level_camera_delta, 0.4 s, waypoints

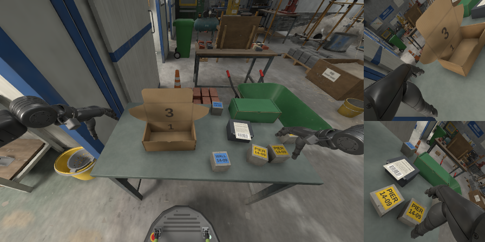R 475 479 299, 0 100 0, -3 0 100, 96, tips 15 -12 123, 21 106 124, 4 106 125, -12 107 122, -28 102 104. L -333 408 346, 4 100 8, -41 9 -91, 96, tips 15 12 123, 21 -104 125, 4 -107 126, -13 -107 122, -28 -105 102. Base. Head 0 45. Camera 600, 0 73 68, 100 0 0

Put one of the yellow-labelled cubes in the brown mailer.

R502519500500501500500t500500500i500500500m500500500l499503498 L500500501500500500500t500500500i500498500m500500499r500500500l500500500 B500500500
